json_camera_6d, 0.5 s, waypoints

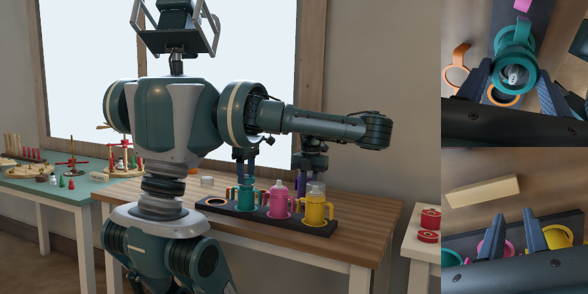R 298 145 1294, 0 98 20, 85 10 -52, 24. L 86 104 1295, 1 98 20, -53 17 -83, 58. Base. Camera 483, 0 -98 -19
{"right": {"position": [0.298, 0.145, 1.294], "rotation": [0.528, -0.168, 0.833, 0.849, 0.103, -0.518], "gripper": 0.024}, "left": {"position": [0.086, 0.104, 1.295], "rotation": [0.848, 0.092, -0.521, -0.529, 0.174, -0.831], "gripper": 0.058}, "base": [0.000, 0.000, 0.000]}

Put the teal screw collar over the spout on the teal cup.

{"right": {"position": [0.299, 0.144, 1.293], "rotation": [0.521, -0.164, 0.837, 0.853, 0.109, -0.510], "gripper": 0.024}, "left": {"position": [0.086, 0.118, 1.298], "rotation": [0.852, 0.096, -0.515, -0.524, 0.173, -0.834], "gripper": 0.050}, "base": [0.000, 0.000, 0.000]}
